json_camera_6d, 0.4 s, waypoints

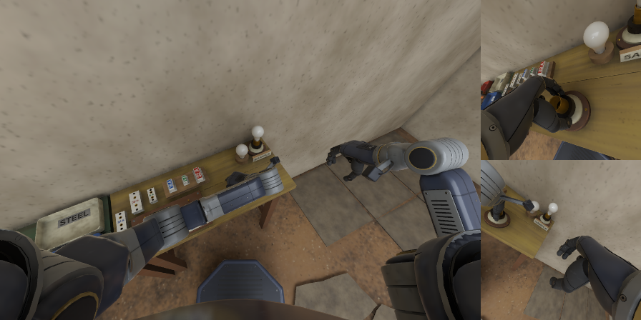R 308 29 580, 0 56 83, -42 -75 51, 50, tips 15 14 124, 24 79 125, 6 79 126, -10 40 66, -21 39 60. L -2 116 754, 0 57 83, 83 46 -31, 49, tips 15 -14 124, 24 -78 125, 7 -78 125, -10 -41 66, -21 -39 59. Base. Head 0 55. Camera 738, 0 -56 -83
{"right": {"position": [0.308, 0.029, 0.580], "rotation": [-0.908, 0.347, -0.235, -0.419, -0.750, 0.512], "gripper": 0.050, "thumb": [0.015, 0.014, 0.124], "index": [0.024, 0.079, 0.125], "middle": [0.006, 0.079, 0.126], "ring": [-0.010, 0.040, 0.066], "little": [-0.021, 0.039, 0.060]}, "left": {"position": [-0.002, 0.116, 0.754], "rotation": [0.558, -0.684, 0.470, 0.830, 0.461, -0.313], "gripper": 0.049, "thumb": [0.015, -0.014, 0.124], "index": [0.024, -0.078, 0.125], "middle": [0.007, -0.078, 0.125], "ring": [-0.010, -0.041, 0.066], "little": [-0.021, -0.039, 0.059]}, "base": [0.000, 0.000, 0.000], "head": [0.000, 0.969]}

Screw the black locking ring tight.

{"right": {"position": [0.308, 0.028, 0.580], "rotation": [-0.908, 0.347, -0.235, -0.419, -0.750, 0.512], "gripper": 0.050, "thumb": [0.015, 0.014, 0.124], "index": [0.024, 0.078, 0.125], "middle": [0.006, 0.079, 0.125], "ring": [-0.010, 0.041, 0.065], "little": [-0.021, 0.040, 0.059]}, "left": {"position": [-0.002, 0.115, 0.756], "rotation": [0.685, -0.599, 0.415, 0.729, 0.567, -0.384], "gripper": 0.032, "thumb": [0.016, -0.023, 0.123], "index": [0.023, -0.073, 0.124], "middle": [0.006, -0.073, 0.124], "ring": [-0.010, -0.041, 0.064], "little": [-0.021, -0.039, 0.058]}, "base": [0.000, 0.000, 0.000], "head": [0.002, 0.967]}
